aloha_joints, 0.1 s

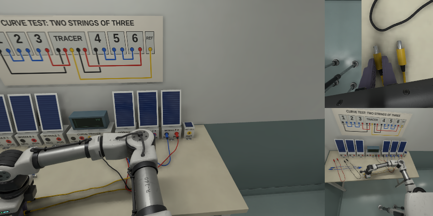R joints -5 90 -90 102 91 -75 -1, 502 477 15, -9 25 -96, 95 32 -1, 14. Torso joints 646. Base. Head 0 30. Camera 260 0 562, 87 0 -50, 0 -100 0
[-0.089, 1.577, -1.564, 1.783, 1.592, -1.310, -0.024, 0.13, 0.646, 0.000, 0.000, 0.000, 0.000, 0.523]

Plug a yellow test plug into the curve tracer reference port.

[-0.080, 1.610, -1.519, 1.783, 1.619, -1.346, 0.031, 0.00, 0.646, 0.000, 0.000, 0.000, 0.002, 0.524]
